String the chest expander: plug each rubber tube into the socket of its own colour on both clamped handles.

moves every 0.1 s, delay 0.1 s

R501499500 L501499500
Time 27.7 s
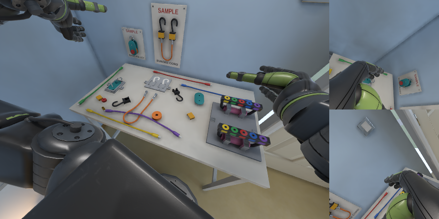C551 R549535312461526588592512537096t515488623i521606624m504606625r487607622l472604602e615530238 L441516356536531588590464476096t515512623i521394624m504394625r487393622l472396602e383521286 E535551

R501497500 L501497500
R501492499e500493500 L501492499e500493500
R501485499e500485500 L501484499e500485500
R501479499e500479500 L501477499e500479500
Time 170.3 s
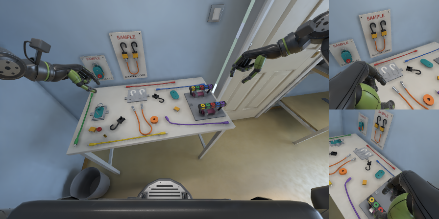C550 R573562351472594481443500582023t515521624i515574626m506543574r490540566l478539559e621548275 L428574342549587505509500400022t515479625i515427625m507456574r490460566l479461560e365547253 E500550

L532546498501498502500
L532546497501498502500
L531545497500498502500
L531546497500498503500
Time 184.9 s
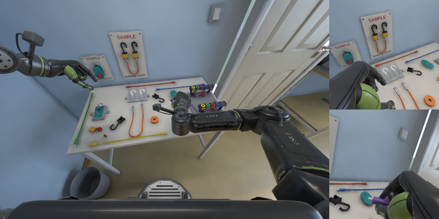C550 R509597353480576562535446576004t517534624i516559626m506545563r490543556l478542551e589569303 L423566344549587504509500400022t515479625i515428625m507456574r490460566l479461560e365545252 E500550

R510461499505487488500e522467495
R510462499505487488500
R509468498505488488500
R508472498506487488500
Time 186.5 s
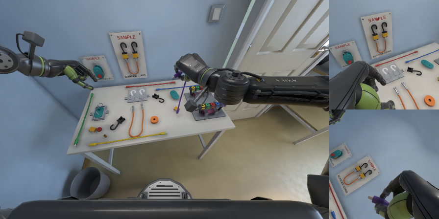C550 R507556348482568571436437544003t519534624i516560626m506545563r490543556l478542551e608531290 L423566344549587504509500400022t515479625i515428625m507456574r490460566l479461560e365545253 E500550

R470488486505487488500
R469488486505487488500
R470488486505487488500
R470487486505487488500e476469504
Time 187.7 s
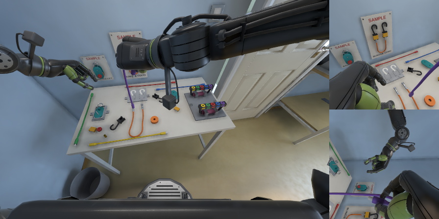C550 R467542332475563574403482483003t518534624i516560626m506545563r490543556l478542551e573491287 L423566344549587504509500400022t515479625i515428625m506456574r490460566l479461560e365545253 E500550

R475490486504489489500t501510496i501490497
R480491489504491492500t501512496i501489496
R484491492503493496500t501513495i502487495
R491493495502496497500t500510497i501490497e459482459
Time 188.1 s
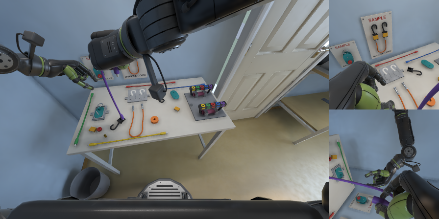C550 R458539327474562574405496469003t519535624i516560626m506545562r490543556l478542551e558477273 L423566344549587504509500400022t515479625i515428625m507456574r490460566l479461560e365545253 E500550

Re476492476
Re492498493
Re498500500
Re499500501
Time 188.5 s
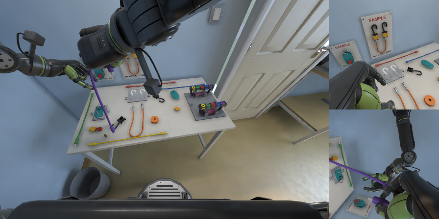C550 R455538327473561574406500466003t518535624i515560626m506545562r490543556l478542551e547473262 L423566344549587504509500400022t515479625i515428625m506456574r490460566l479461560e366545253 E500550

Re498501501
Re498501500
Re498500500
Re499500500
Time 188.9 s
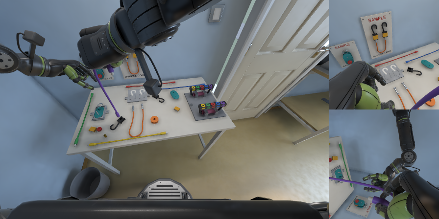C550 R455538327473561574406500466003t518535624i515560626m506545562r490543556l478542551e547472262 L423566344549587504509500400022t515479625i515428625m507456574r490460566l479461560e365545253 E500550

Re499500501
Re498500500
hold
hold
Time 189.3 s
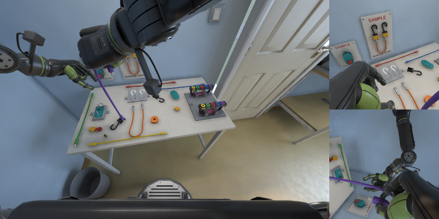C550 R455538327473561574406500466003t518535624i515560626m506545562r490543556l478542551e547473262 L423566344549587504509500400022t515479625i515428625m507456574r490460566l479461560e365545253 E500550

hold
hold
hold
hold
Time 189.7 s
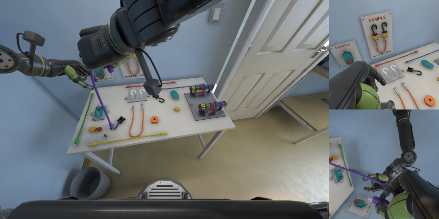C550 R455538327473561574406500466003t518535624i515560626m506545562r490543556l478542551e547473262 L423566344549587504509500400022t515479625i515428625m506456574r490460566l479461560e365545253 E500550

hold
hold
hold
hold
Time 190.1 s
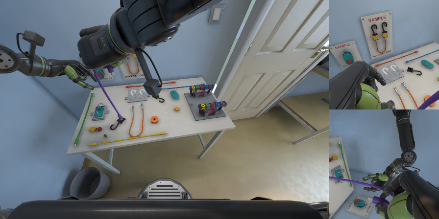C550 R455538327473561574406500466003t518535624i515560626m506545562r490543556l478542551e547473262 L423566344549587504509500400022t515479625i515428625m506456574r490460566l479461560e365545253 E500550

hold
hold
hold
hold
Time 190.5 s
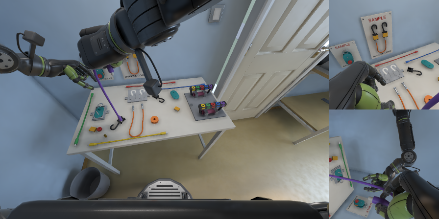C550 R455538327473561574406500466003t518535624i515560626m506545562r490543556l478542551e547473262 L423566344549587504509500400022t515479625i515428625m507456574r490460566l479461560e365545253 E500550

hold
hold
hold
hold
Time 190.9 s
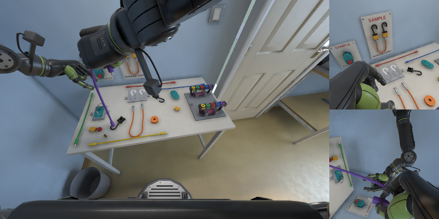C550 R455538327473561574406500466003t518535624i515560626m506545562r490543556l478542551e547473262 L423566344549587504509500400022t515479625i515428625m506456574r490460566l479461560e365545253 E500550

hold
hold
hold
hold
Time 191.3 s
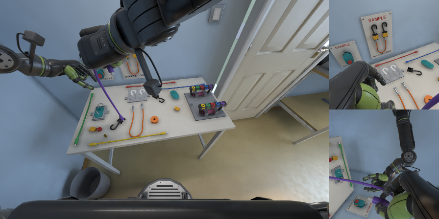C550 R455538327473561574406500466003t518535624i515560626m506545562r490543556l478542551e547473262 L423566344549587504509500400022t515479625i515428625m507456574r490460566l479461560e365545253 E500550

hold
hold
hold
hold
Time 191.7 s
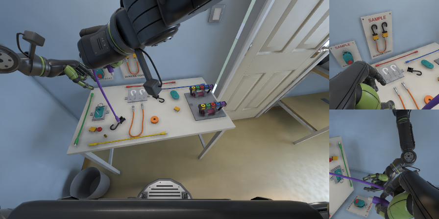C550 R455538327473561574406500466003t518535624i515560626m506545562r490543556l478542551e547473262 L423566344549587504509500400022t515479625i515428625m506456574r490460566l479461560e365545253 E500550

hold
hold
hold
hold
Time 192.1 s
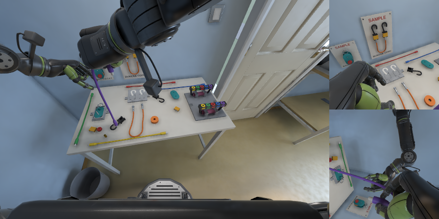C550 R455538327473561574406500466003t518535624i515560626m506545562r490543556l478542551e547473262 L423566344549587504509500400022t515479625i515428625m506456574r490460566l479461560e365545253 E500550

hold
hold
hold
hold
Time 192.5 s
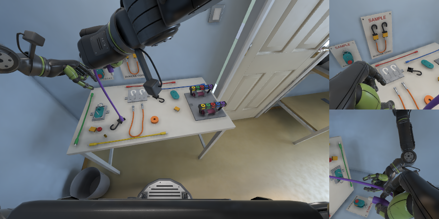C550 R455538327473561574406500466003t518535624i515560626m506545562r490543556l478542551e547473262 L423566344549587504509500400022t515479625i515428625m506456574r490460566l479461560e365545253 E500550

hold
hold
hold
hold
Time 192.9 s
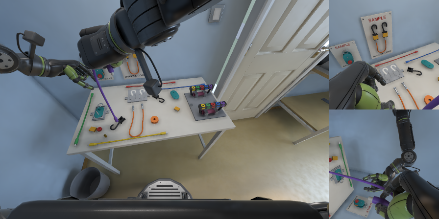C550 R455538327473561574406500466003t518535624i515560626m506545562r490543556l478542551e547473262 L423566344549587504509500400022t515479625i515428625m506456574r490460566l479461560e365545253 E500550

hold
hold
hold
hold
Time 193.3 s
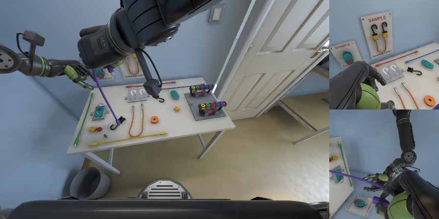C550 R455538327473561574406500466003t518535624i515560626m506545562r490543556l478542551e547473262 L423566344549587504509500400022t515479625i515428625m507456574r490460566l479461560e365545253 E500550

hold
hold
hold
hold
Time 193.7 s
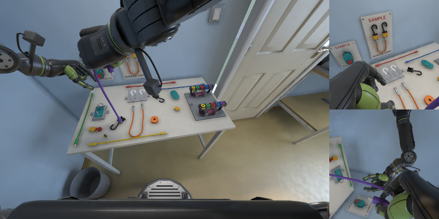C550 R455538327473561574406500466003t518535624i515560626m506545562r490543556l478542551e547473262 L423566344549587504509500400022t515479625i515428625m506456574r490460566l479461560e365545253 E500550

hold
hold
B503496493
B509489479
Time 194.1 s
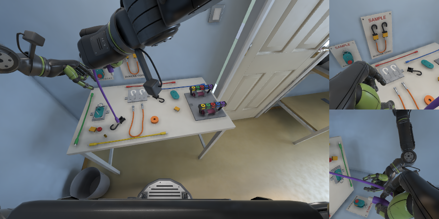C550 R455538327473561574406500466003t518535624i515560626m506545562r490543556l478542551e547473262 L423566344549587504509500400022t515479625i515428625m507456574r490460566l479461560e365545253 E500550

B516479461
B522471447
B526465438
B529462432
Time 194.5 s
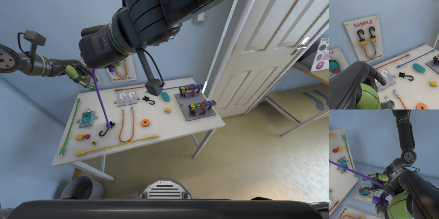C550 R456537327473561575406500466003t518535624i515560626m506545562r490543556l478542551e550473263 L424566344550587504509500400022t515479625i515428625m507456574r490460566l479461560e367545255 E500550

B528462434
B525466439
B520473450
B514481465
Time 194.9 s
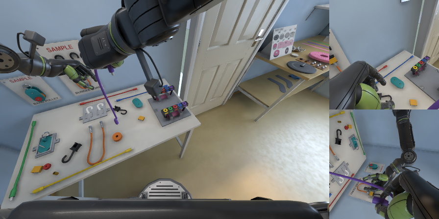C550 R455538326473562574406499466003t518535624i515560626m506545562r490543556l478542551e548472260 L423566343549587504508499400022t515479625i515428625m506456574r490460566l479461560e366545254 E500550

Rt502510497 B507491483
hold
hold
hold
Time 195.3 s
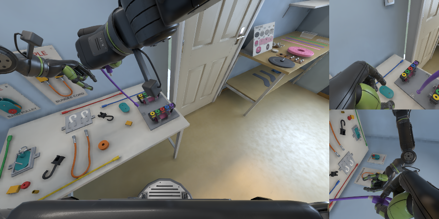C550 R455537326473561574406499466003t519535624i515560626m506545562r490543556l478542551e546472261 L422566343549587504509500400022t515479625i515428625m506456574r490460566l479461560e364545252 E500550

hold
hold
hold
hold
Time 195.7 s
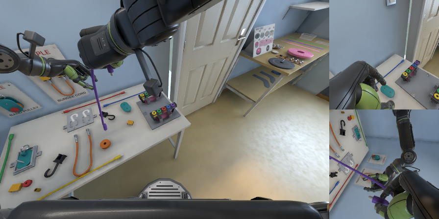C550 R455538327473561574406500466003t519535624i515560626m506545562r490543556l478542551e547473262 L423566344549587504509500400022t515479625i515428625m506456574r490460566l479461560e366545253 E500550

hold
Rt500509497
hold
R503500499 L502503497
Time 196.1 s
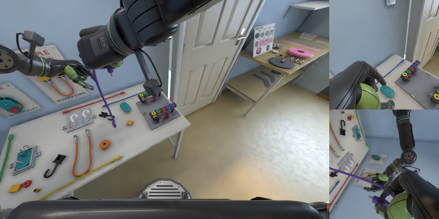C550 R455538327473561574406500466003t519535624i515560626m506545562r490543556l478542551e547473262 L423566344549587504509500400022t515479625i515428625m506456574r490460566l479461560e365545253 E500550

R506502499500502500500 L504515492500498502500
R509505498500504500500 L504527486500496503500
R514508497500506500500e541522547 L503532483500495503500
R518510498500509500500e537524542 L504533483499496502500
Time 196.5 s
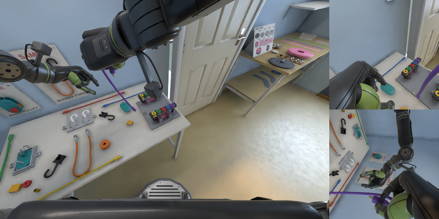C550 R458540326476562575405500470003t519535624i515560626m506545562r490543556l478542551e557477273 L424574340547588506512500401022t515479625i515428625m506456574r490460566l479461560e365547248 E500550

R522512498500511500500 L505533483499496502500
R523515496500512500500 L503533483499496503500
R525519494500514500500 L502533482500496503500
R525521495500514500500 L503532483500496502500
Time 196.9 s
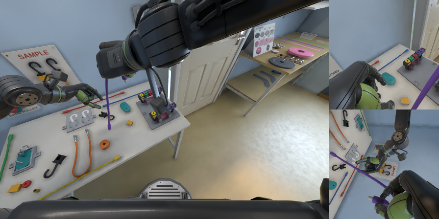C550 R465545326487562578401500483003t519535624i515560626m506545562r490543556l478542551e564482280 L424587334544590507518499402022t515479625i515428625m507456574r490460566l479461560e363547243 E500550

R521521497500512500500t499510497i502489496 L504532483499495502500
R516520498500508500500t499509497 L504533484499495503500
R509519499500504500500 L504532485500496503500
R504516499500502500500 L505532486500497503500
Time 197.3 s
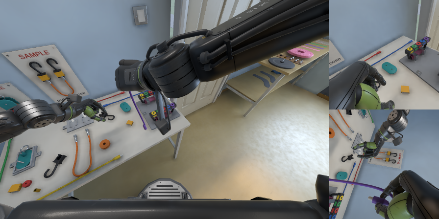C550 R475555325500562579400500501003t518535624i516560625m506545562r490543556l478542551e567488286 L425604326540591510525500403022t515479625i515428625m506456574r490460566l479461560e363548240 E500550

R502512499t500510497i501490497 L507531488499497502500
R502509498 L510530490499497502500
R502509498 L513527494
R501510499 L515524498500498501500
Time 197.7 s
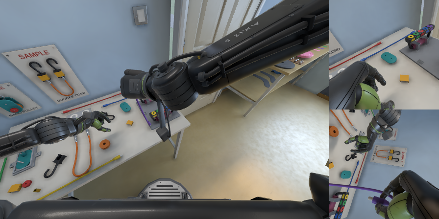C550 R476560324501562579400500502003t518534624i516560625m506545562r490543556l478542551e566490289 L428616322537592511529500404022t515479625i515428625m506456574r490460566l479461560e364550242 E500550

R501510500 L516523502
R501510499e494504506 L517521503
R501510499 L517520504
R501509499 L515516504e507512521
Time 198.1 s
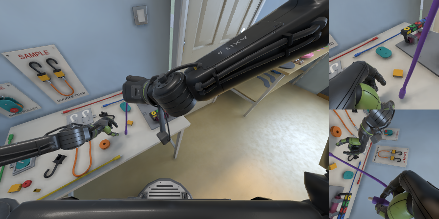C550 R476565324501562579400500502003t518535624i516560625m506545562r490543556l478542551e564493292 L435627322536593511531500405022t515479625i515428625m507456574r490460566l479461560e366558254 E500550

L510509501e504504514
R501500498 L504501500e501501504
R501498498
hold
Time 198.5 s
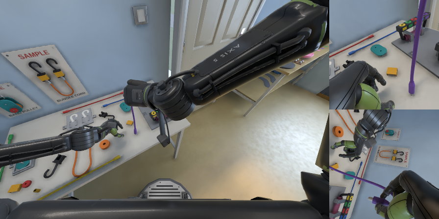C550 R476567324501562579400500502003t518535624i516560625m506545562r490543556l478542551e564494293 L438631323536593511531500405022t515479625i515428625m506456574r490460566l479461560e367559257 E500550

hold
hold
hold
hold
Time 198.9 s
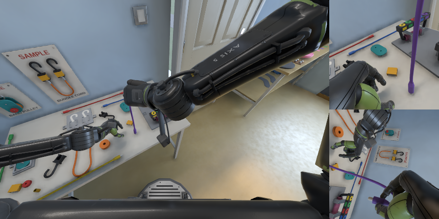C550 R476567324501562579400500502003t518535624i516560625m506545562r490543556l478542551e564494293 L438631323536593511531500405022t515479625i515428625m507456574r490460566l479461560e367559257 E500550

hold
hold
hold
Rt502510497
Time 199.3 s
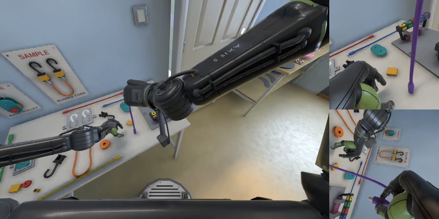C550 R476567324501562579400500502003t518535624i516560625m506545562r490543556l478542551e564494293 L438631323536593511531500405022t515479625i515428625m506456574r490460566l479461560e367559257 E500550

hold
hold
hold
L510505504495500502500t500498500i500502500
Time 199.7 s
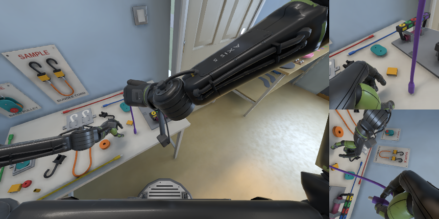C550 R476567324501562579400500502003t519535624i516560625m506545562r490543556l478542551e564494293 L438631323536593511531500405022t515479625i515428625m506456574r490460566l479461560e367559257 E500550

L520511508489500504500t501493499i501507499m500500499r500500499l500500499
L525512509487500505500t500496500i500504500m500500501r499500500l501500500
L523510509489500504500t500492499i501507499m500500499r500500499l500500499
L520506506494500503500t500501500i500499500m500500501r500500501l500500501
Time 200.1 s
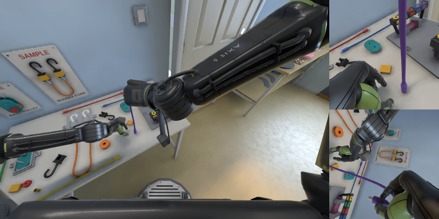C550 R476567324501562579400500502003t519535624i516560625m506545562r490543556l478542551e564494293 L446635326531595498531487406015t515474624i515432625m507456574r490460565l479461559e374564272 E500550

L517502504498500501500t501491498i501509498m500500499r500500499l500500499e514503521
L516501503t500503501i500498501m500500501r500500501l500500501e511503516
L515501504500500500500i499497501
L510501502t499505501
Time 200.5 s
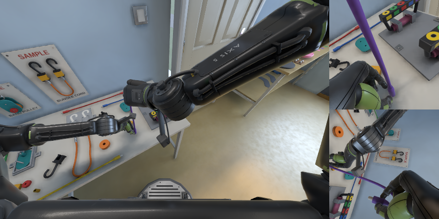C550 R475567324501562579400500502003t519535624i516560625m506545562r490543556l478542551e563494293 L453637328530595494531484406010t516471624i516436625m507456574r490460566l478461559e379566280 E500550

hold
hold
hold
hold
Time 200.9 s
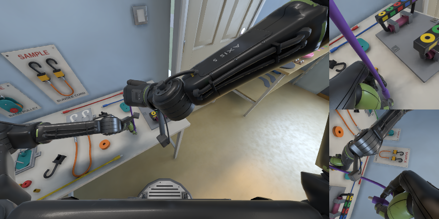C550 R475567324501562579400500502003t519535624i516560625m506545562r490543556l478542551e563494293 L454638329529595494531484406015t515474624i515432625m507456574r490460566l478461560e379566280 E500550

L500498500t500494500i500505500
hold
L500498500i500505500
Lt500495500i501506500
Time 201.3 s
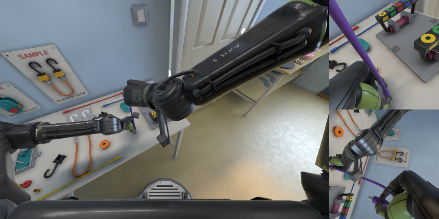C550 R475567324501562579400500502003t519535624i516560625m506545562r490543556l478542551e563494293 L454637329529595494531484406007t515469624i515437626m507456574r490460566l478461560e379566280 E500550

Lt500496500i501505500
Rt500510497 Lt500496500i501506500
Lt501488496i502512496m500500499r500500499l501500499
Lt502476490i504524489m500500497r500500497l501500497
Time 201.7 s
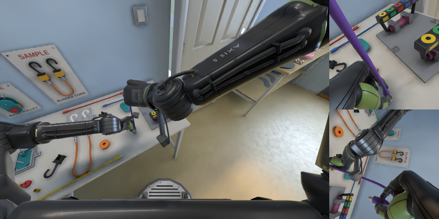C550 R475567324501562579400500502003t518535624i516560625m506545562r490543556l478542551e563494293 L454637329529595494531484406003t515467625i516441626m507456574r490460566l478461560e379566280 E500550

Lt504466483i506533482
Lm500500497r500500497l501500497
Lt506467484i504533482m500500497r500500497l501500497
Li505533482m500500497r500500497
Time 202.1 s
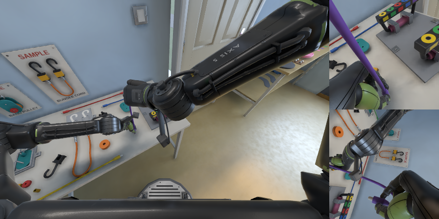C550 R475567324501562579400500502003t518535624i516560625m506545562r490543556l478542551e563494293 L454637329529595494531484406000t511463623i517442625m507456571r490460563l479461556e379566280 E500550

Lt508476490i503526488
Lt504492498i501509497m500500501r500500501l500500501
Lt501501500i500499500m500500502
Lt500503500i499497500
